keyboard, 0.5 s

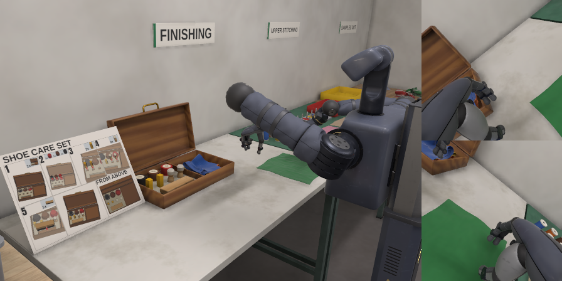R 434 586 1656, -7 100 -6, -84 -2 55, 46, tips 15 16 125, 23 77 125, 7 78 125, -10 40 66, -21 39 60. L 198 559 1516, 4 100 8, 72 2 -69, 47, tips 15 -16 125, 24 -77 125, 6 -78 125, -10 -40 66, -21 -39 59. Base. Camera 680, 1 33 94, 100 -3 0

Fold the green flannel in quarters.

R> d23 f20 w24 q1 L> d76 f29 w9 x1
